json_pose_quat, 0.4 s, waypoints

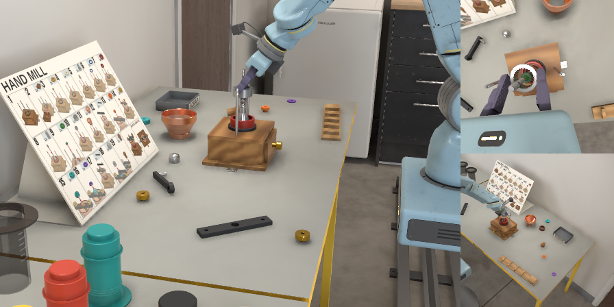R 560 -24 938, 57 0 -82, 0 -100 0, 45. Base. Camera 230 1432 1312, 23 -91 -35, -97 -25 2
{"arm": {"position": [0.560, -0.024, 0.938], "rotation": [0.001, 0.954, 0.001, 0.299], "gripper": 0.045}, "base": [0.000, 0.000, 0.000]}

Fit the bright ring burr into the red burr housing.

{"arm": {"position": [0.559, -0.024, 0.900], "rotation": [-0.001, 0.954, 0.002, 0.299], "gripper": 0.036}}
